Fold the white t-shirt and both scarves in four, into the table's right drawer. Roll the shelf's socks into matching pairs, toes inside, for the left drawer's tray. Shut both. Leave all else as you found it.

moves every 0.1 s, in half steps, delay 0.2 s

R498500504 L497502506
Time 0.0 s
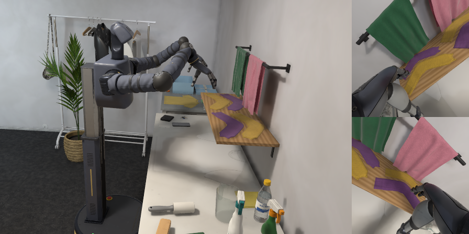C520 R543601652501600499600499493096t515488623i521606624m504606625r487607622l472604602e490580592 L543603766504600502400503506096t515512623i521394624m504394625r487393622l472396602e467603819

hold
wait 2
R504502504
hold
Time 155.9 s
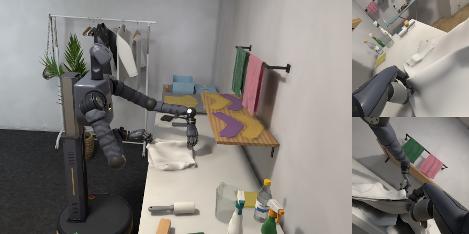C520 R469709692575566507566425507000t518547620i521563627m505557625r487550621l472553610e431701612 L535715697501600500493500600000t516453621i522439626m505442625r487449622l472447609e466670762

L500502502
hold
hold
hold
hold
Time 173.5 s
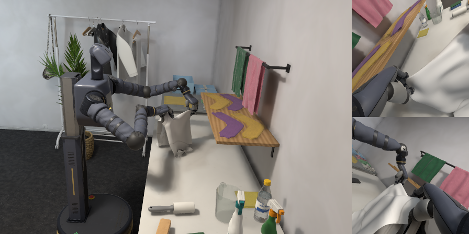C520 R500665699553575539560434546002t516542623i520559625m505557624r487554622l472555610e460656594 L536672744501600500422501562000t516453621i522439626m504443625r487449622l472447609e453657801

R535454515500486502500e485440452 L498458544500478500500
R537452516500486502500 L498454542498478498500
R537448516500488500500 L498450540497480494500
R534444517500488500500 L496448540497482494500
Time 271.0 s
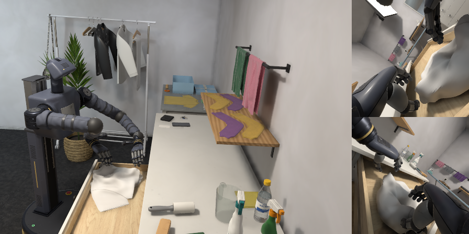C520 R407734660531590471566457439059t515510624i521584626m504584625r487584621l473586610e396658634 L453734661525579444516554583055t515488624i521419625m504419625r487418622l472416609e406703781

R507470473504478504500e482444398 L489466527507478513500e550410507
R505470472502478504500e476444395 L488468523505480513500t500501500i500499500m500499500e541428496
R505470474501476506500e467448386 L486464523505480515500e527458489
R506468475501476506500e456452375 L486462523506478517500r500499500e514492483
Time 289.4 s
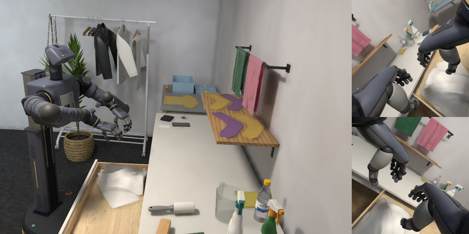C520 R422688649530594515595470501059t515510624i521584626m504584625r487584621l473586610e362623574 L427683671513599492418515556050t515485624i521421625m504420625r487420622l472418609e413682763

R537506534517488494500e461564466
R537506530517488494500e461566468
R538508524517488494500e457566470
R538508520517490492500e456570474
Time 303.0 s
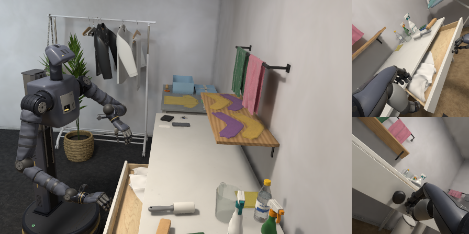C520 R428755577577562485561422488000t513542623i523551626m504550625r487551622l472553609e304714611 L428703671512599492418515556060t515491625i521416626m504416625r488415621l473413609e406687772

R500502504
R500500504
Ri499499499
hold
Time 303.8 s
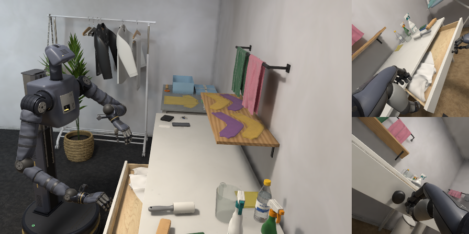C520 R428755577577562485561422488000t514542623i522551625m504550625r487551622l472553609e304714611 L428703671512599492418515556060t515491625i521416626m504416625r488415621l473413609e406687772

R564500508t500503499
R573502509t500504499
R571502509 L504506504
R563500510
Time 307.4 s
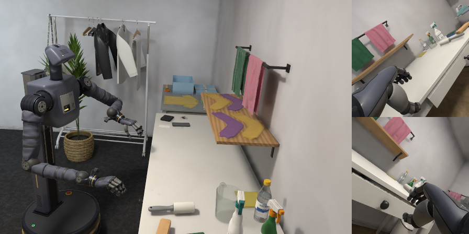C520 R440730584573566482564425483035t515522625i521572626m504571626r487572622l473574609e310716617 L448700689548585479422552535066t515493625i521413626m504413625r488412621l472410609e395683795

R491426527500502502500t500498500i500502500m500502500r500502500l500501500 L538498520494492483500t500502500i500499500m500499500r500499500l500498499
R493422529502502504500t500490500i500510500m500509500r500510500l500509500 L536498520493492485500r500499500
R495418532502502504500t500498500i500502500m500501500r500501500l500501500 L538496518493492485500i500499500r500499500
R499414532500502502500t500490500i500509500m500509500r500509500l500509499 L537496514494492483500r500499500
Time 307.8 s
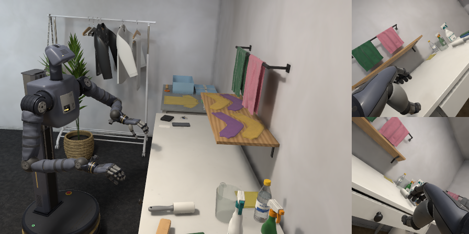C520 R438714588571568480565427482048t515516625i521578626m504579626r487579622l473581610e310717618 L457698692559578479427562528068t515495625i521412626m504412625r488411621l473411609e393684796

R499420530500502502500t500492500i500507500m500507500r500507500l500506499 L533498511493492485500
R500452522500502502500 L519500508495494489500
R499484512i500503499l500502499
hold
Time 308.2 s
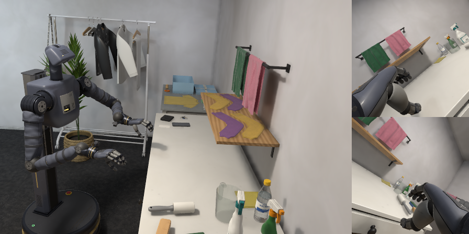C520 R438696593569570479566428479067t515506625i521588626m504588626r487588622l473591609e316717618 L465696694567571479433571521069t515495625i521411626m504411625r487411621l473412610e392686794

hold
hold
Rl499503499
R501504508 L499504508
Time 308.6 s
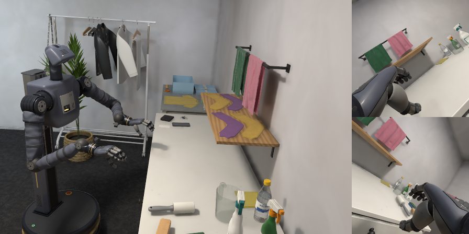C520 R437696594569570479566428479070t515504625i521589625m504589626r487590622l473588609e316717618 L465696694568570479433572520069t515495625i521411626m504411625r487410621l473412610e392686794

hold
R501504508
hold
hold
hold
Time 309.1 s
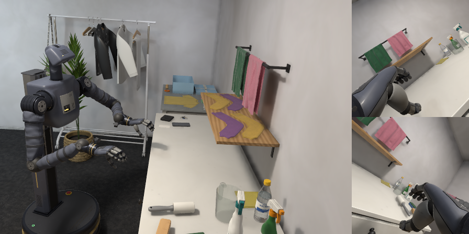C520 R438696594569570479567428479070t515504625i521589625m504589626r487590622l473589609e316717619 L465696694568570479433572520069t515495625i521411626m504411625r487410621l473412610e392686794

R499498506 L499502506
R499492506e503480464 L499496506e526502460
R499484506e501472466 L499486506e526492460
R499478508e501462468 L499476506e524486458
R499470508e501456468 L499470506e522482458
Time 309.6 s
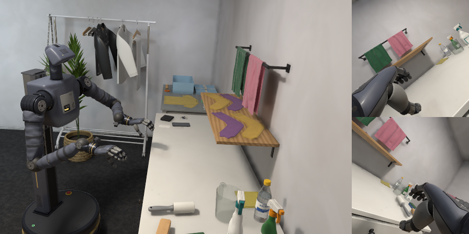C520 R438694594569570479566428479070t515504625i521589625m504589626r487590622l473589609e316715618 L465694694568570479433572520069t515495625i521411626m504411625r487410621l473412610e393684794

R499460506e503450468 L499462506e522476458
R499452506e505448466 L499454506e524474458
R499450508e507448465 L499450506e526472456
R499456508e505448464 L499456508e526474456
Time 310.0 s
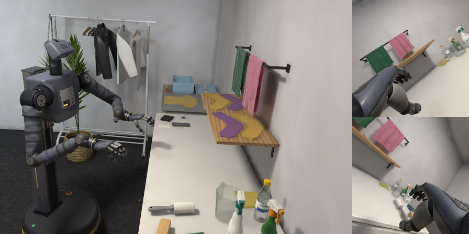C520 R438685594569570479566428479070t515504625i521589625m504589626r487590622l473589609e317706618 L465685694568570479433572520069t515495625i521411626m504411625r487410621l473412610e393675794

R499460506e503450466 L499464508e524476456
R499462506e503450466 L499466508e525478454
R499464508e501450466 L501466506e525480454
R499464508e503450466 L501464506e525480454
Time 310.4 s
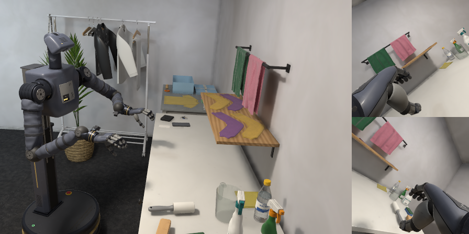C520 R438675594569570479566428479070t515504625i521589625m504589626r487590622l473589609e317698618 L465676694568570479433572520069t515495625i521411626m504411625r487410621l473412610e393666795

R499464508e503450466 L499464506e525480454
R499464508e503450466 L499464508e525480454
R499464508e503450466 L499466508e525480454
R499462508e503450464 L499464508e525480452
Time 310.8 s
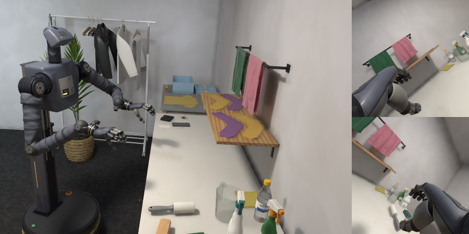C520 R438667594569570479566428479070t515504625i521589625m504589626r487590622l473589609e317689618 L465667694568570479433572521069t515495625i521411626m504411625r487410621l473412610e393657795

R499462508e503448464 L499464506e527480452
R499464508e503448464 L499466506e525480452
R499462508e503448464 L499464508e527478452
R499462508e503448464 L499464508e527480452
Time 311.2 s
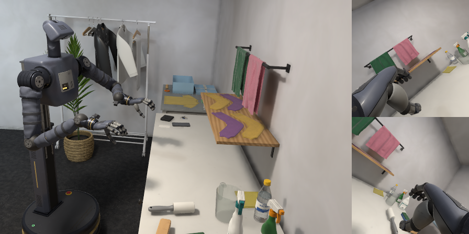C520 R438658594569570479566428479070t515504625i521589625m504589626r487590622l473589609e317680618 L465658694568570479433572521069t515495625i521411626m504411625r487410621l473412610e393648795

R501460508e506448462 L501462508e527480450
R501464508e503448464 L501464506e525482450
R499464508e501448464 L499466508e527480450
R499464508e502448462 L499466508e527480450
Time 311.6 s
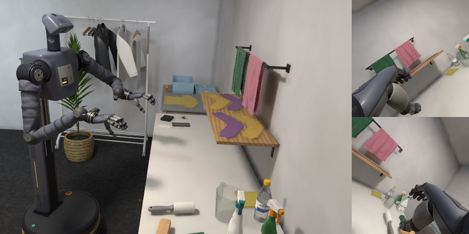C520 R438649594569570479566428479070t515504625i521589625m504589626r487590622l473589609e317672619 L465649694568570479433572521069t515495625i521411626m504411625r487410621l473412610e393640795

R499462508e504448460 L499462508e527480448
R499462508e504448462 L499462508e527482448
R499462508e504448462 L499464508e527482448
R499464508e504448462 L501464508e527482448
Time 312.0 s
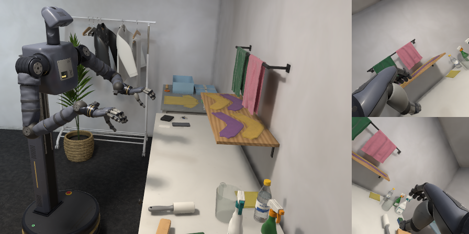C520 R438640594569570479566428479070t515504625i521589625m504589626r487590622l473589609e317663619 L465641694568570479433572521069t515495625i521411626m504411625r487410621l473412610e392631796

R499462510e504448460 L501464508e529482447
R499464510e504448460 L499466508e529482447
R501472508e502448462 L499472508e527484446
R501482508e500454464 L499482508e525490446
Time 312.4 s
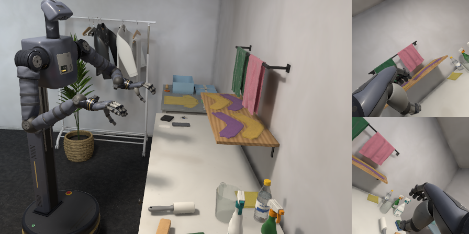C520 R438632594569570479566428479070t515504625i521589625m504589626r487590622l473589609e317654619 L465632694568570479433572521069t515495625i521411626m504411625r487410621l473412610e392622796

R499490510e502468462 L499492508e525504446
Re504482458
hold
hold
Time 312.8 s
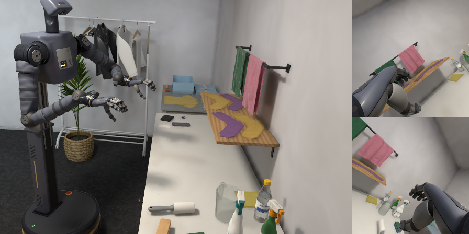C520 R438629594569570479566428479070t515504625i521589625m504589626r487590622l473589609e316649620 L465629694568570479433572521069t515495625i521411626m504411625r487410621l473412610e392617796

hold
hold
B500500502
B502500513
B505500530
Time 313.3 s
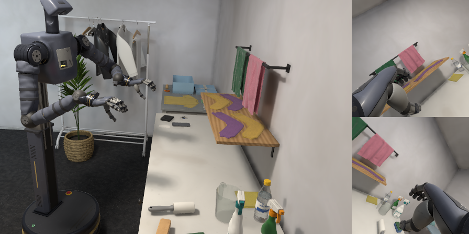C520 R438629594569570479566428479070t515504625i521589625m504589626r487590622l473589609e316649620 L465629694568570479433572521069t515495625i521411626m504411625r487410621l473412610e392617796

R503504512 L503506510 B508500547
R507504515 L505508515 B510501558
B511501563
L515504508500498502500 B511501562
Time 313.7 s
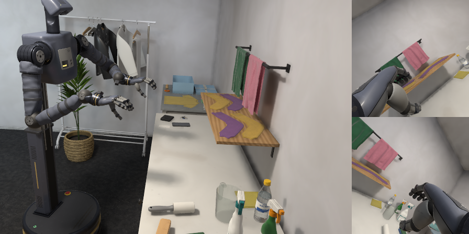C520 R449629606571569486568428486070t515504625i521589625m504589626r487590622l473589609e330649620 L466629709570570486432572514069t515495625i521411626m504411625r488410621l473412610e382617804

R522514502 B510501554
B508500541
L500504500 B504500524
R486498503 B503500508
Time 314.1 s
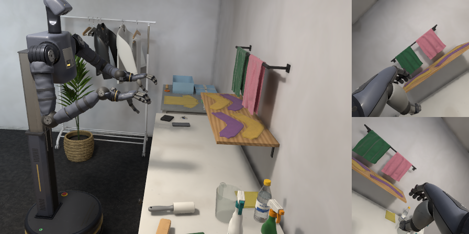C520 R469629632572570499570428498070t515504625i521589625m504589626r487590622l473589609e349649623 L467629735571570499430571501069t515495625i521411626m504411625r488410621l473412610e370617812

R482496500 L486498501 B509500500
R494502499 B519500499
B531500500
B542500500
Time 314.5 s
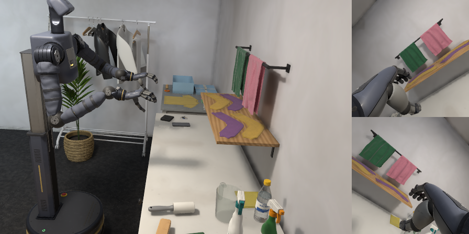C520 R470627635572569500569428500070t515504625i521589625m504589626r487590622l473589609e354649623 L466628739572570501430572499069t515495625i521411626m504411625r488410621l473412610e373618812

B551500500
B557500500
B562500500
B565500500
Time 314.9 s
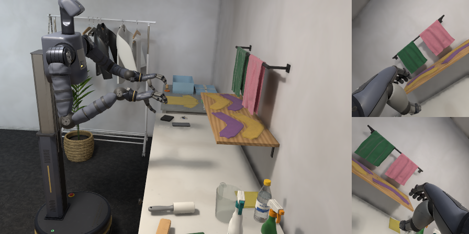C520 R492629635572570501570428500070t515504625i521589625m504589626r487590622l473589609e375649623 L488629739571570501430571499069t515495625i521411626m504411625r488410621l473412610e393618812

B567500500
B566500500
B564500501
B560500501
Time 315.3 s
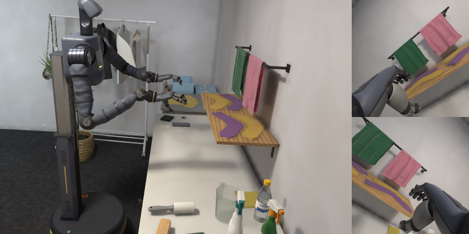C520 R520628635572570501570428500070t515504625i521589625m504589626r487590622l473589609e403649623 L515629739571570501430571499069t515495625i521411626m504411625r488410621l473412610e422618813

B553500500
B545500500
B535500500
B525500500
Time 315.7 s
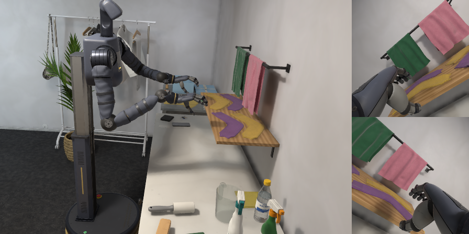C520 R545629636572570501570428500070t515504625i521589625m504589626r487590622l473589609e427649624 L541629739571570501430571499069t515495625i521411626m504411625r488410621l473412610e445618813

B514500500
hold
hold
hold
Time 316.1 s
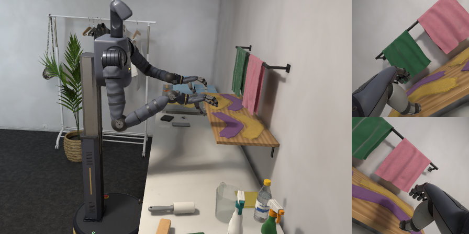C520 R555629636572570501570428500070t515504625i521589625m504589626r487590622l473589609e434649624 L551629739571570501430571499069t515495625i521411626m504411625r488410621l473412610e452618813

hold
hold
hold
hold
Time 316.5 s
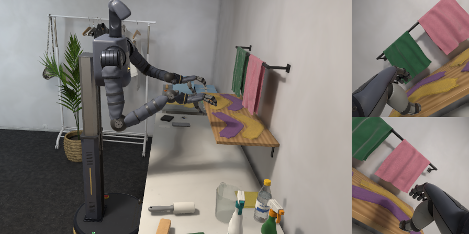C520 R553628636572569501569428500070t515504625i521589625m504589626r487590622l473589609e434649624 L549628739571570501430571499069t515495625i521411626m504411625r488410621l473412610e452618813

hold
hold
hold
R503466534502498500500t500501500 L503468514498502498500
